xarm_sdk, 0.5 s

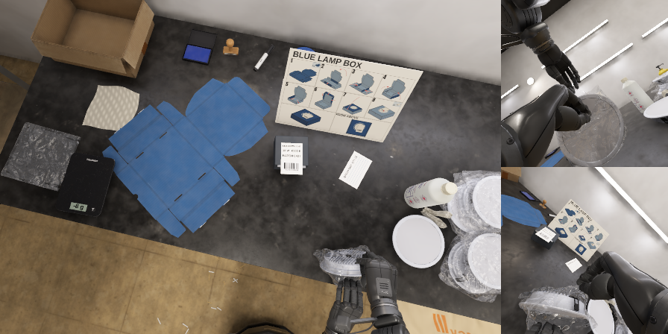R 686 -68 248, 27 3 -96, 96 11 27, 0, tips 12 43 124, 22 48 125, 6 52 128, -12 47 122, -28 49 109. L 617 -91 155, 87 -15 -47, -46 8 -88, 0, tips 14 -45 124, 20 -53 126, 3 -47 126, -12 -47 122, -27 -49 109. Base. Camera 680 246 1113, 22 5 -97, 23 -97 0
right.set_servo_cartesian([686.2, -68.3, 248.1, 164.1, 0.3, 96.3])
right.set_gripper_position(0)
right.move_thumb(11.8, 43.3, 123.9)
right.move_index(21.5, 48.4, 125.1)
right.move_middle(6.4, 52.2, 128.2)
right.move_ring(-12.3, 47.2, 121.8)
right.move_little(-27.7, 49.2, 109.3)
left.set_servo_cartesian([617.3, -91.3, 155.1, -118.1, -0.1, -99.5])
left.set_gripper_position(0)
left.move_thumb(13.8, -45.3, 124.2)
left.move_index(20.2, -53.2, 126.2)
left.move_middle(2.8, -46.8, 125.7)
left.move_ring(-12.2, -46.9, 122.0)
left.move_little(-27.1, -49.0, 109.3)
base.move(0.0, 0.0, 0.0)

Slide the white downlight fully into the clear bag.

right.set_servo_cartesian([686.3, -68.2, 248.5, 167.7, 0.1, 96.3])
right.move_thumb(18.9, 73.0, 109.0)
right.move_index(18.8, 31.1, 116.6)
right.move_middle(5.1, 38.6, 120.9)
right.move_little(-27.6, 49.7, 109.3)
left.set_servo_cartesian([612.5, -92.5, 169.9, -117.1, -0.1, -99.5])
left.move_thumb(19.0, -74.2, 109.6)
left.move_index(19.2, -34.8, 118.4)
left.move_middle(4.9, -38.5, 121.1)
left.move_ring(-12.2, -47.5, 121.9)
left.move_little(-27.0, -49.0, 109.3)
